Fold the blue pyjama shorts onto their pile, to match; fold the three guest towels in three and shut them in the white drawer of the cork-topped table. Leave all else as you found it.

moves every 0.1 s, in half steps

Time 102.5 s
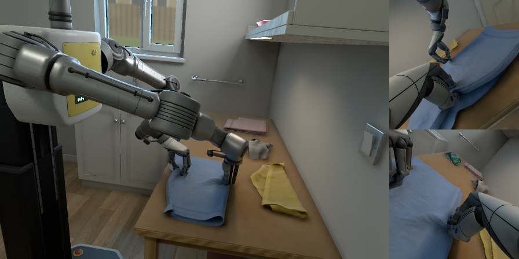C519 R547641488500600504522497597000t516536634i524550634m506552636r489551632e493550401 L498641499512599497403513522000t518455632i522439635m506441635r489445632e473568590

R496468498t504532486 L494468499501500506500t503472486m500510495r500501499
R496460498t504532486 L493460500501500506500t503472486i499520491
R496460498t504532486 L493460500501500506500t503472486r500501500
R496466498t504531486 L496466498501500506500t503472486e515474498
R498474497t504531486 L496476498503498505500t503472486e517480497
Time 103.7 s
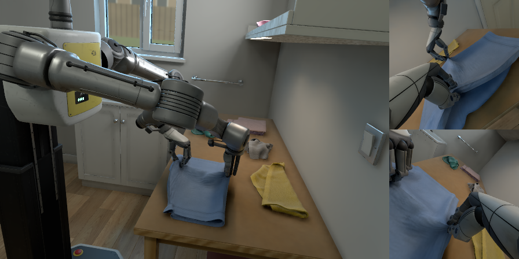C519 R546631487500600504522496597000t516536633i524550634m506551636r489551632e495542398 L497631500506600499403506522000t518455633i524439635m507441635r489445632e477561591

Rt504531486 L502504496t503472486
Rt504531486 L510510496t503472486
Rt504531486 L516516495t503472486
Rt504531486 L520520494501500502500t503472486
Rt504531486 L522522493499500503500t503472486
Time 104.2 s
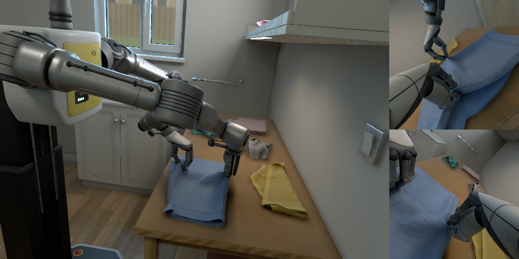C519 R546631487500600504522496597000t516536633i524550634m506551636r489551632e495542398 L500635499505600499403505522000t518455633i524439635m507441635r489446632e477562590

Rt504531486 L522522493t503472486
Rt504531486 L516518495t503472486
Rt504531486 L510510496500500500500t503472486
Rt504531486 L503504498t503472486
Rt504531486 L501500497t503472486
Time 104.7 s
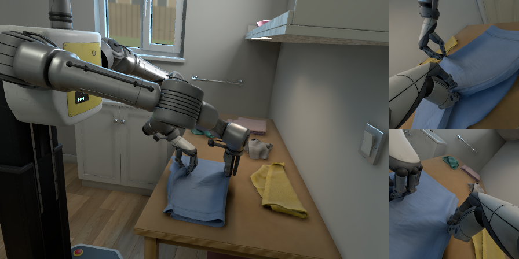C519 R546631487500600504522496597000t516536633i524550634m506551636r489551632e495542398 L504639498504600499403504522000t518455633i525439635m507441635r489446632e478563589

Rt504531486 Lt503472486
Rt504531486 Lt503472486
Rt504531486 Lt503472486
Rt504531486 Lt502479490i498515493m499506496r500497500
Rt504531486 Lt499498498i500500498m500494499r500492500
Rt504531486 L497498499501502502500t497517502i500486500m500487500r500482500
Rt504531486 Lt496523502i500483500m500486500r500479500e508490497
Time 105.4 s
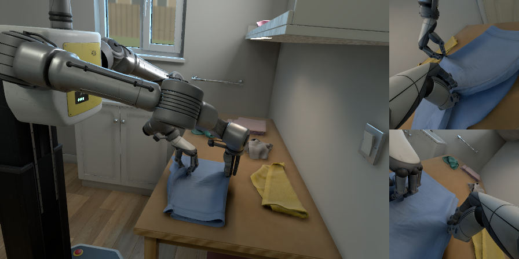C519 R546631487500600504522496597000t516536633i524550634m506551636r489551632e495542398 L504639498504600499403504522007t517458632i525435635m506434634r489436632e478563589

Rt504531486 Lt496522502i500485501m500486501
Rt504531486 L499498498t498509500i500494500
Rt504531486 Lm500496500
Rt504531486 L498498501r500499500
Rt504531486
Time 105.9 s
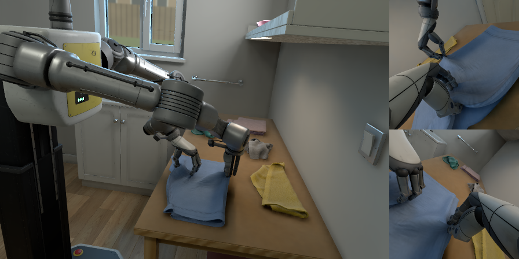C519 R546631487500600504522496597000t516536633i524550634m506551636r489551632e495542398 L504639498503600499403503523040t514478634i525422635m506421635r489421632e479562589

Rt504531486
Rt504531486
Rt504531486
Rt504531486
Rt504531486
Rt504531486 L499496498
Rt504531486 L498488497502500499500
Rt504531486 L496476498
Rt504531486 L494464499
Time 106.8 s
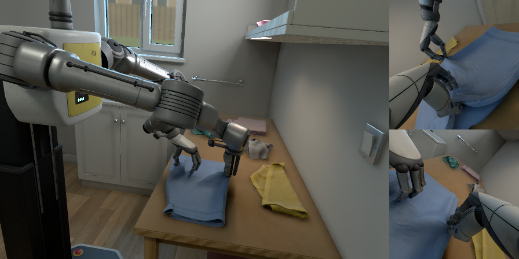C519 R546631487500600504522496597000t516536633i524550634m506551636r489551632e495542398 L504636498504600500403504523040t514478634i525422635m506421635r489421632e479561589

Rt504531486 L494456499
Rt504531486 L489462497
Rt504531486 L482478502e503488498
Rt504531486 L470492505
Rt504531486 L455498507500498500500
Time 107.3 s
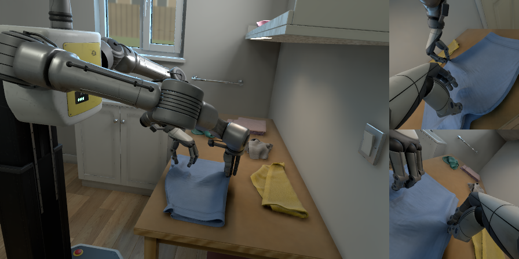C519 R546631487500600504522496597000t516536633i524550634m506551636r489551632e495542398 L499630499504600499403504523040t514478634i525422635m506421635r489421632e479558590

Rt504531486 L447500510
Rt504531486 L445500511
Rt504531486 L453506508e485514507
Rt504531486 L463516504
Rt504531486 L475524502
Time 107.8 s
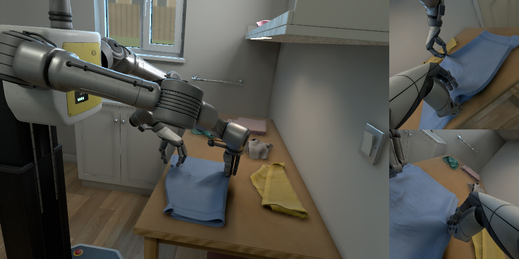C519 R546631487500600504522496597000t516536633i524550634m506551636r489551632e495542398 L488632502504600499402504522040t514478634i525422635m506421635r489421632e474563592

Rt504531486 L484528501
Rt504531486 L489520502
Rt504531486
Rt504531486
Rt504531486
Rt504531486
R501496497t504531486 L501498497 B499500500
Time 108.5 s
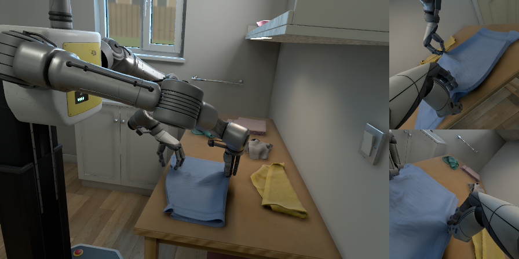C519 R546631487500600504522496597000t516536633i524550634m506551636r489551632e495542398 L487635502504600499402504522040t514478634i525422635m506421635r489421632e472566593

R505496497t504531486 L505498497 B497500500
R509498499t504531486 L511498498 B494500500
R513498499t504531486 L515498498 B492500499
R518496498t504531486 L518498496 B489500499
R523494495t504531486 L523498495e516484495 B487500499
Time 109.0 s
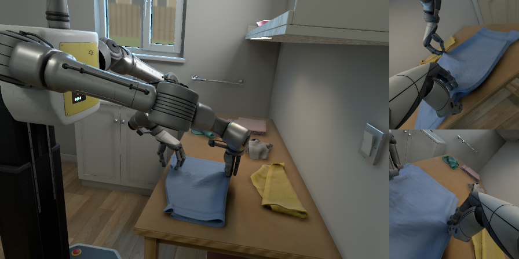C519 R547631487500600504522496597000t516536633i524550634m506551636r489551632e491545400 L487635502503600500403503522040t514478634i525422635m506421635r489421632e471565593

R526496496t504531486 L526498496 B485500499
R526496496t504531486 L528496496 B485500499
R528498496t504531486 L528498496 B484500499
R528498496t504531486 L528498496 B484500499
R528498496t504531486 L527498495 B485500499
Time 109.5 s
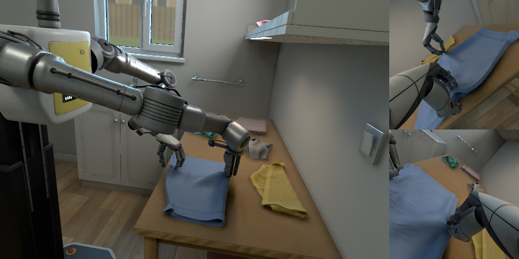C519 R547631487500600504523496597000t516536633i524550634m506551636r489551632e483549406 L487635502503600500403503522040t514478634i525422635m506421635r489421632e466562593

R526496496501500497500t504531486 L526496496 B486500500
R521496496t504531486 L523498495 B488500500
R517498497t504531486 L520498497 B490500499
R512496497t504531486 L512498497e510490494 B492500499
R508498497t504531486 L508498497 B494500500
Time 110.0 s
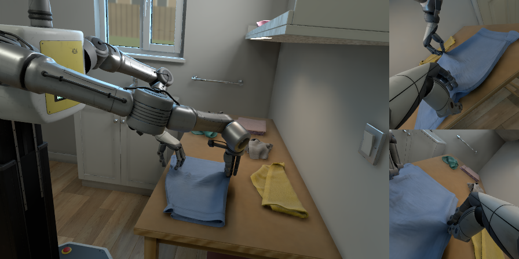C519 R547631487500600504523496597000t516536633i524550634m506551636r489551632e476552412 L487635502503600500403503523040t514478634i525422635m506421635r489421632e463560592

Rt504531486
Rt504531486
Rt504531486
Rt504531486
Rt504531486
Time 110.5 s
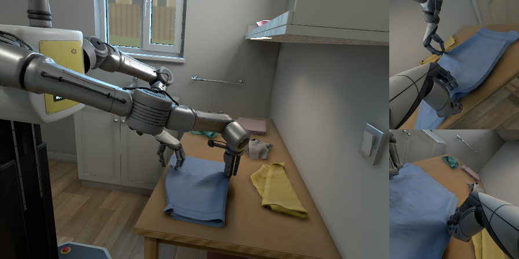C519 R547631487501600504523496597000t516536633i524550634m506551636r489551632e475552413 L487635502503600499403504522040t514478634i525422635m506421635r489421632e462559592

Rt504531486
R496496498500498500500t504531486
Rt504531486
Rt504531486
Rt504531486
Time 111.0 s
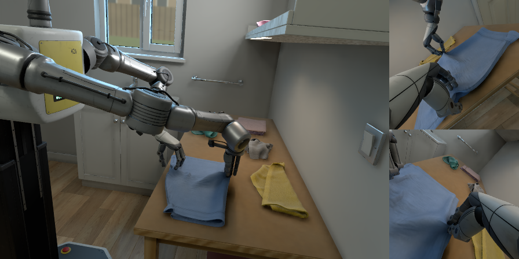C519 R547631487500600504522496598000t516536633i524550634m506551636r489551632e475552414 L487635502504600499403504522040t514478634i525422635m506421635r489421632e462559592

Rt504531486
Rt504531486
Rt504531486 L494496499
Rt504531486 L490494499
Rt504531486 L481494500
Rt504531486 L475492502
R494496499t504531486 L472494501
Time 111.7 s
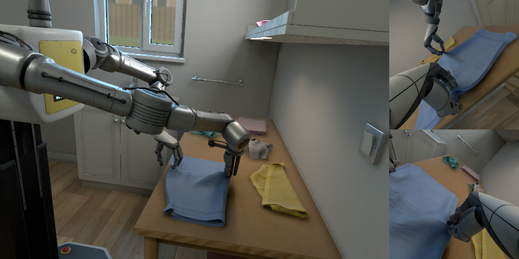C519 R547631487500600504522496598000t516536633i524550634m506551636r489551632e475552414 L484634502504600499403504522040t514478634i525422635m506421635r489421632e461560593

Rt504531486 L472496501
Rt504531486 L474500500
Rt504531486 L476506503
Rt504531486 L478514502
Rt504531486 L479520501e494512499
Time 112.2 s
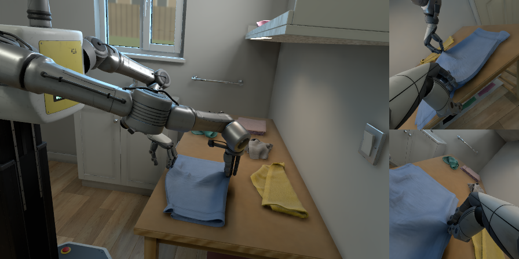C519 R547631487500600504522496598000t516536633i524550634m506551635r489551632e475552414 L478635503504600499403504522040t514478634i525422635m506421635r489421632e458563594

Rt504531486 L488522500e500508496
Rt504531486 L501520497
Rt504531486 L513514494
Rt504531486 L521506492
Rt504531486 L526502493
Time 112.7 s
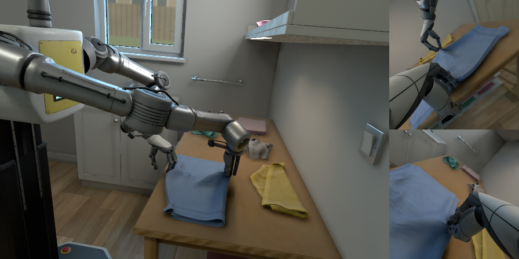C519 R547631488500600504522496598000t516536633i524550634m506551635r489551632e475552414 L479640503504600500403504522040t514478634i525422635m506421635r489421632e459564593

Rt504531486 L525500491
Rt504531486 L524500492
Rt504531486 L524500492
Rt504531486 L525498494r500499500
Rt504531486 L525498494e515488493
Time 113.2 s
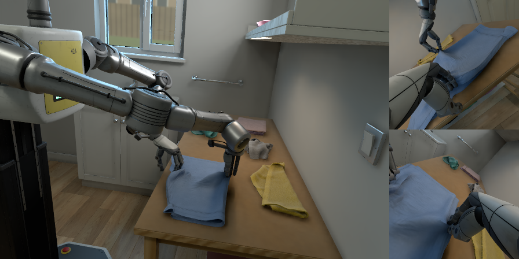C519 R546631488500600504522496598000t516536633i524550634m506551635r489551632e475552414 L486640501504600500403504523040t514478634i525422635m506421635r489421631e461563591

Rt504531486 L525500494e514490492
Rt504531486 L520498494e510492494
Rt504531486 L510498496e505494497
Rt504531486 L503498498
Rt504531486
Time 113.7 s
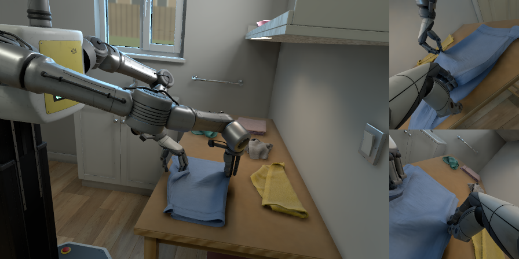C519 R547631488500600504522496598000t516536633i524550634m506551635r489551632e475552414 L490640500503600500403503522040t514478634i525422635m506421635r489421631e463561590

R496498498t504531486
Rt504531486
Rt504531486 L497500499
Rt504531486 L496506500
Rt504531486 L494510499
Rt504531486 L494512499
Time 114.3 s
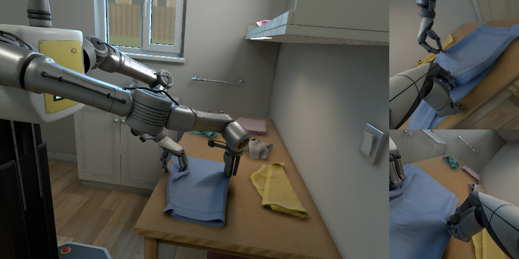C519 R547631488500600504522496598000t516536633i524550634m506551635r489551632e475552414 L490642500504600499403504522040t514478634i525422635m506421635r489421631e463562590

Rt504531486 L494510499
Rt504531486
Rt504531486 Lm500501501
Rt504531486 L497506499i500500501
Rt504531486
Rt504531486
Rt504531486 Lt500500501i500499500
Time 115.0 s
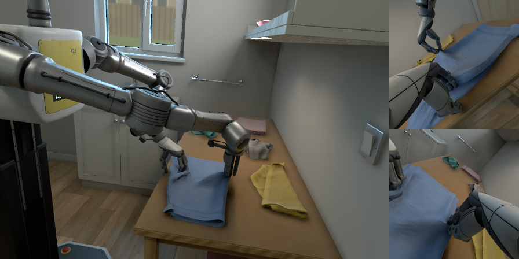C519 R546631487500600504522496598000t516536633i524550634m506551635r489551632e475552414 L490642500504600499403504523039t514477634i525422636m506421636r489421631e463563590

Rt504531486 Lt500501501i500501500m500501500r500501500
Rt504531486 Lt500498501i500505500m500505500r500504500
Rt504531486 L497506499t501495500i500506500m500506500r500505500
Rt504531486 L497504499i500506500m500506500r500505500
Rt504531486 Lt501494500i500507500m500506500r500505500
Rt504531486 L497504499t501494499i500507499m500506499r500505500
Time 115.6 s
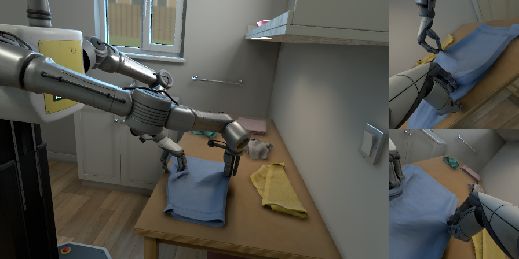C519 R546631487500600504522496598000t516536633i524550634m506551635r489551632e475552414 L490642500504600499403504523030t514475635i525429636m506429636r489428631e463563590

Rt504531486 Lt501493499i500508499m500506499r500505500
Rt504531486 Lt501493499i500508499m500506499r500505500
Rt504531486 L497502499m500505500r500505500
Rt504531486 Lt501496500i500502499m500504500r500505500
Rt504531486 Lt501497500m500505500r500505500
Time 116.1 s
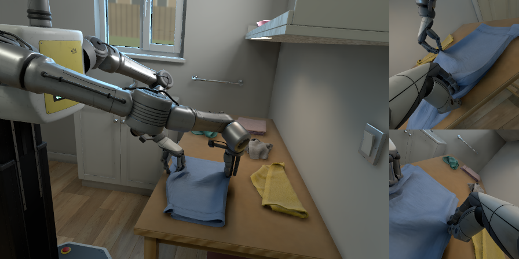C519 R547631487500600504522496598000t516536633i524550634m506551636r489551632e475552414 L490642500504600499403504522016t516467634i525434636m506436635r489436632e462563590

Rt504531486 Lt501496500m500505500r500506500
Rt504531486 Lt501496500i499500500m500505500r500506500
Rt504531486 Lt501496500m500506499r500506500
Rt504531486 Lt501496500m500501499r500506500
Rt504531486 Lt501496500r500506500
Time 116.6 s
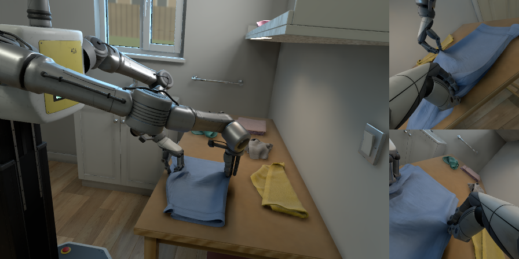C519 R547631487500600504522496598000t516536633i524550634m506551636r489551632e475552414 L490642500504600499403504523008t517461634i525434635m507440635r489445632e462563590

Rt504531486 Lm500499500
Rt504531486 L497502499t501496500
Rt504531486 L497504499
Rt504531486 Lt501496500
Rt504531486 Lt501495500
Rt504531486 Lt501495500
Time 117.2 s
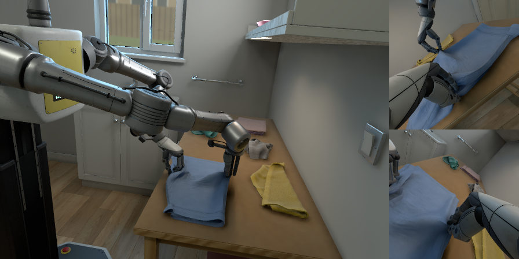C519 R546631487500600504522496598000t516536633i524550634m506551636r489551632e475552414 L490642500504600499403504523006t517458635i525433636m507439636r489448632e462563590

Rt504531486 L499504498t501494500
Rt504531486 L499502498t501493500
Rt504531486 Lt501489497i500505499m500503499r500494500
Rt504531486 Lt503476490i499513496m500508497r500495500
Rt504531486 Lt505465482i498518493m499512495
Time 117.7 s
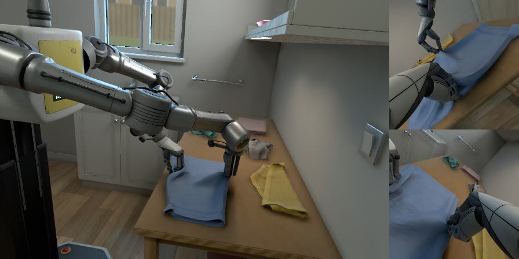C519 R546631488500600504522496598000t516536633i524550634m506551636r489551632e475552414 L490642500504600499403504523000t518452635i525437635m507439636r489444632e462563590

Rt504531486 Lt504466482i498517493m499513494
Rt504531486 Lt504468483
Rt504531486 Lt504469483
Rt504531486 L499502498t504469484i496515494
Rt504531486 Lt504469484
Rt504531486 Lt504469484
Rt504531486 Lt504470483i497516493
Rt504531486 Lt504470483
Rt504531486 Lt504470483
Rt504531486 Lt504470484
Rt504531486 Lt504469484
Rt504531486 Lt504469484
Rt504531486 Lt504469484
Rt504531486 Lt504470483
Rt504531486 Lt504470483
Rt504531486 Lt504470483
Rt504531486 Lt504469484
Rt504531486 Lt504469484
Rt504531486 L499498498t504469484
Rt504531486 L499496498t504470483
Rt504531486 L499492498t504470483
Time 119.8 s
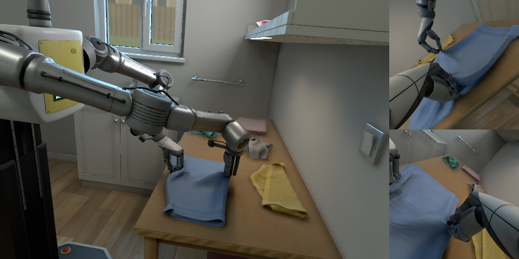C519 R546631487500600504522496598000t516536633i524550634m506551636r489551632e475552414 L490641500504600499403504523000t519449634i525437635m507440635r489443632e463563590

Rt504531486 L500482500t504470484
Rt504531486 L500472500498498501500t503470484m499511495
Rt504531486 L499466498t503471484
Rt504531486 L497464499t503471484
Rt504531486 L499468498t503471484
